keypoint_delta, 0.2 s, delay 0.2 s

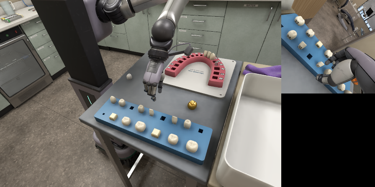R 6 380 406, 0 100 1, -50 1 -87, 18, tips 13 18 105, 12 60 105, 5 37 62, -8 34 55. Base. Camera 477, -9 67 74, 99 13 0

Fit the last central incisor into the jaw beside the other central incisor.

R475546471500501502496500494t500500500i500500500m500500500r500500500
